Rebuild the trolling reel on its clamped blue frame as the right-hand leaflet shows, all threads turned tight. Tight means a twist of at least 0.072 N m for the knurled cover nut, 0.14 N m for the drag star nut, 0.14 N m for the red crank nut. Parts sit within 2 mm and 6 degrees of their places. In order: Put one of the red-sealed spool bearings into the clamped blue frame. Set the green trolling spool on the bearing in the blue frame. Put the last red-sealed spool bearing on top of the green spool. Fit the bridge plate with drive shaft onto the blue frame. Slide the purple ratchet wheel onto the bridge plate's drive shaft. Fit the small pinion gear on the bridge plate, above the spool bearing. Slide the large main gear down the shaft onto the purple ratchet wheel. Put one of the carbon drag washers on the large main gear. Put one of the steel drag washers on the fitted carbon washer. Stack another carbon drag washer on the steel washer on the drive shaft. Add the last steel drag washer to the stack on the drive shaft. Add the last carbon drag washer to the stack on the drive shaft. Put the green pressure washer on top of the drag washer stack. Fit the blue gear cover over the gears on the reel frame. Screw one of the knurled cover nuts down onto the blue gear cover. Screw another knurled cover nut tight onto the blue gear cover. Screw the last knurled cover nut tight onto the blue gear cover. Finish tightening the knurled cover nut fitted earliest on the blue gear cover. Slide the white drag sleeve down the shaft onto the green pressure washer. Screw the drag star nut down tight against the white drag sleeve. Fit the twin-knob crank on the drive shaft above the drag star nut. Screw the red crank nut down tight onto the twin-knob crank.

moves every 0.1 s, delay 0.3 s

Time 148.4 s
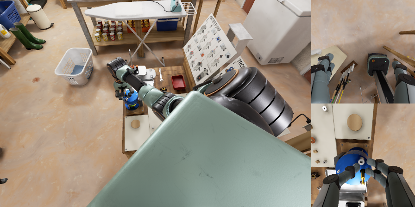C557 R454677377500600500402500479013t500483646i512516647m488511645e511618319 L350649250500600500564500576126t500575645i512426647m488426647e411615204 E450557

R518499498i500499500
R514500514m500502501
R505500524
R494500525m500497499
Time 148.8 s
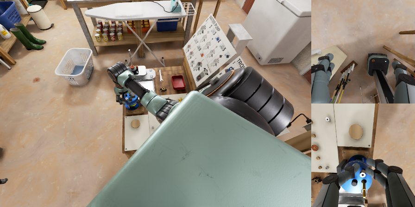C557 R459677371500600500402500479012t500485646i512515647m488512646e517623317 L350649251500600500564500577126t500575645i512426647m488426647e410615205 E450557

R486500518m500491497
R483499502
R487498488m500499500
R498499477
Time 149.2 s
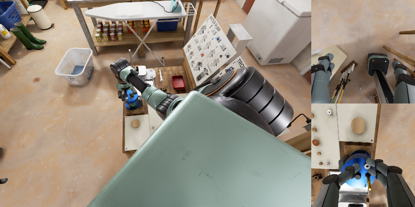C557 R456677379500600500402500479013t500485645i512516647m488514646e513619321 L350649251500600500564500576126t500575645i512426647m488426647e410615205 E450557

R508499473t500502499
R515499480t500506498
R518498496
R514500513t500501500
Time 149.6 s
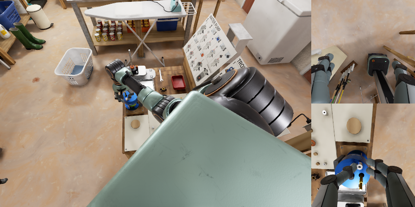C557 R456677371500600500402500479015t500482646i512515647m488514647e514621316 L350649250500600500564500576126t500575645i512426647m488426647e410615204 E450557

R505500524
R494500525
R486500518m500491497
R483499502m500496498
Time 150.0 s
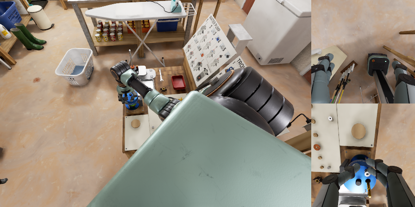C557 R460677375500600500402499479016t500485645i512515647m488522649e517621320 L350649251500600500564500576126t500575645i512426647m488426647e410615206 E450557

R487498488i500498499m500499500
R499499477
R508499473
R515499481t500506498
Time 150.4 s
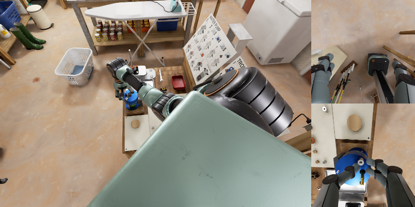C557 R454677377500600500402500479015t500482646i512515647m488514646e511618320 L350649250500600500564500576126t500575645i512426647m488426647e410615204 E450557

R519498496
R514500513t500501500
R505500523
R495500522
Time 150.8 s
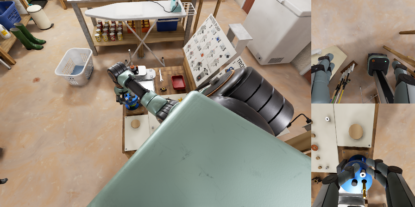C557 R459677371500600500402500479012t500485645i512514646m488514647e518623317 L350649251500600500564500576126t500575645i512426647m488426647e410615205 E450557

R489500513m500491497
R490499504
Rm500499499
hold
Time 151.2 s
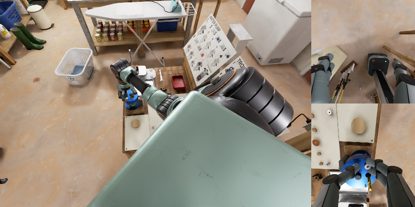C557 R458678377500600499402500479013t500485646i512515646m488515647e514619321 L350649251500600500564500576126t500575645i512426647m488426647e410615205 E450557

Rm500501501
hold
R500499499
hold
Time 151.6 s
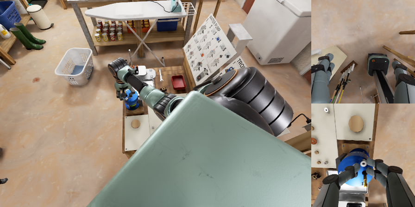C557 R457677378500600500402500479013t500485646i512515646m488515647e513619321 L350649251500600500564500576126t500575645i512426647m488426647e410615205 E450557

R500499499
hold
hold
R494499494
R489499488
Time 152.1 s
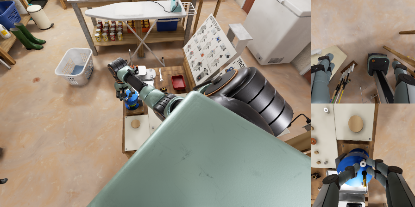C557 R456677378500600500402500479013t500485646i512515646m488515647e513619321 L350649250500600500564500576126t500575645i512426647m488426647e410615205 E450557

R495499481
R505499476
R514499483t500508497
R519499497
R515499513t500501500
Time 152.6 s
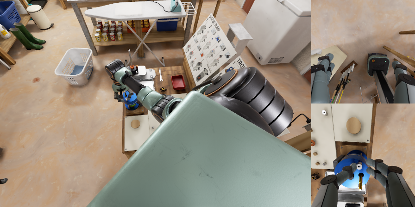C557 R454677372500600500402500479018t500480647i512515646m488515647e513621316 L350649250500600500564500576126t500575645i512426647m488426647e410615204 E450557

R506499523t500499501
R494499524m500497499
R486500517m500492497
R482499501
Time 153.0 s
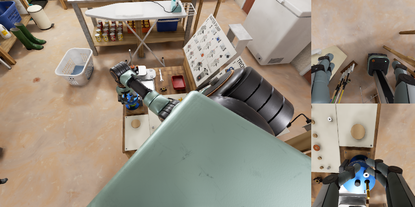C557 R459677375500600500402499479016t500485645i512515646m488521649e517621320 L350649251500600500564500576126t500575645i512426647m488426647e410615205 E450557

R486499487m500499500
R498499477
R509499472
R515499480t500508497
